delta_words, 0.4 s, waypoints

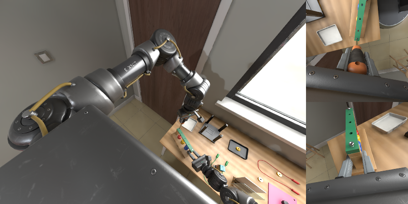R 271 799 175, -37 47 80, 91 0 42, 24. L 202 603 325, 0 100 0, -94 0 -34, 32. Base. Camera 873, 0 79 62, 100 0 0

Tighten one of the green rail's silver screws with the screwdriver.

R left 1 away 1 tipaway 0 close 6 L away 1 ccw 58 close 32 B500500500
